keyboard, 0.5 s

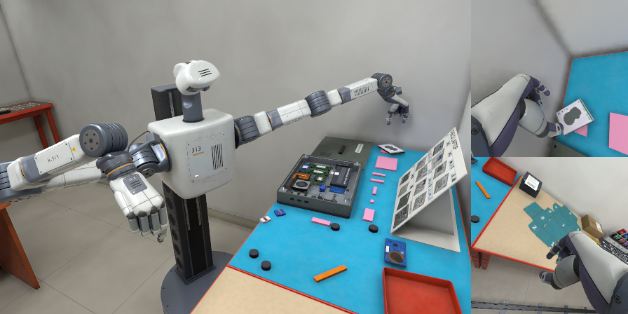R -195 403 517, 0 100 0, 73 0 -68, 15, tips 15 25 125, 15 68 125, 6 43 74, -10 41 66, -22 39 60. L 745 471 1366, -1 100 -1, -98 -1 -18, 42, tips 15 -7 125, 15 -86 126, 6 -44 74, -10 -41 66, -21 -39 59. Base. Camera 628, -2 41 91, 100 5 0

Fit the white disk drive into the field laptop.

R> x1 L> d3 f56 w3
